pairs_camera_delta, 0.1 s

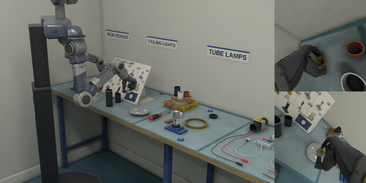R -58 6 2221, 0 95 31, 66 -23 72, 19, tips 16 23 107, 17 69 107, 6 45 63, -10 43 56, -22 42 50. L -277 -93 2979, 0 95 32, -27 30 -91, 52, tips 14 -13 124, 23 -80 126, 6 -80 126, -10 -41 66, -22 -40 59. Base. Camera 858, 0 -95 -31

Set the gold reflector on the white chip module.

R: position x=+0 y=+0 z=+0 rotation rx=+0.0 ry=+0.0 rz=+0.0 grip=-15 thumb thumb_x=+0 thumb_y=+4 thumb_z=-2 index index_x=+1 index_y=-7 index_z=-3 middle middle_x=+0 middle_y=+0 middle_z=+0 ring ring_x=+0 ring_y=+0 ring_z=+0 little little_x=+0 little_y=+0 little_z=+0 | L: position x=+0 y=+0 z=+0 grip=-17 thumb thumb_x=+1 thumb_y=-12 thumb_z=+0 index index_x=+0 index_y=+12 index_z=+0 middle middle_x=+0 middle_y=+12 middle_z=+0 ring ring_x=+0 ring_y=+0 ring_z=+0 little little_x=+0 little_y=+0 little_z=+0 | base forward=+0 left=+0 turn_left=+0.0
